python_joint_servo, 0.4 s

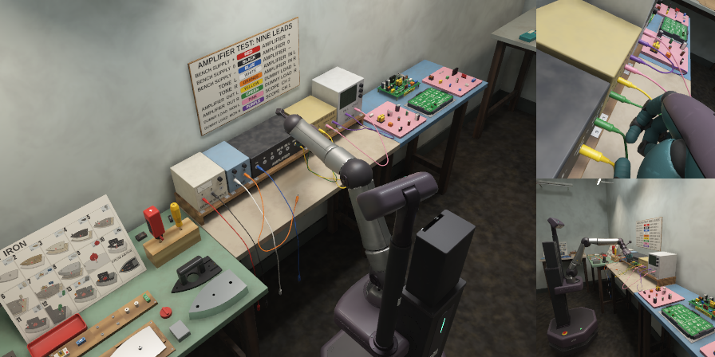R joints 7 30 -3 61 -38 69 93, 658 -203 938, 30 -4 -95, 1 -100 5, 8, tips 18 31 107, 18 63 108, 6 43 74, -10 41 66, -21 40 59. Torso joints 416. Base. Camera -484 883 2113, 60 -47 -65, -65 -75 -6
arm.servo_j([0.131, 0.527, -0.045, 1.064, -0.655, 1.202, 1.628])
arm.gripper.move(0.008)
arm.move_thumb(0.018, 0.031, 0.107)
arm.move_index(0.018, 0.063, 0.108)
arm.move_middle(0.006, 0.043, 0.074)
arm.move_ring(-0.010, 0.041, 0.066)
arm.move_little(-0.021, 0.040, 0.059)
torso.move(0.416)
base.move(0.000, 0.000, 0.000)

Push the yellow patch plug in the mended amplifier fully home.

arm.servo_j([0.080, 0.609, -0.077, 1.028, -0.728, 1.181, 1.686])
arm.move_thumb(0.017, 0.031, 0.107)
arm.move_index(0.017, 0.063, 0.108)
arm.move_ring(-0.010, 0.041, 0.065)
